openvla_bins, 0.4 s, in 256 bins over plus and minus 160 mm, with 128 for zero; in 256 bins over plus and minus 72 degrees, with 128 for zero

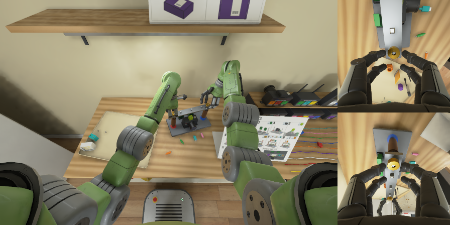R 247 -53 781, -30 70 65, 40 71 -58, 33, tips 18 -24 146, 18 25 146, -18 24 146, -18 -25 147. L 15 5 743, 2 60 80, 23 78 -59, 34, tips 18 25 147, 18 -25 147, -18 -25 146, -18 24 146. Base. Head 0 52. Camera 1612, 0 -61 -79

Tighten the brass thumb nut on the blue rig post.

129 128 128 127 124 130 68 128 128 128 128 128 128 128 128 128 128 128 128 129 129 128 128 126 125 69 128 128 128 128 128 128 128 128 128 128 128 128 128 128 128 128 128
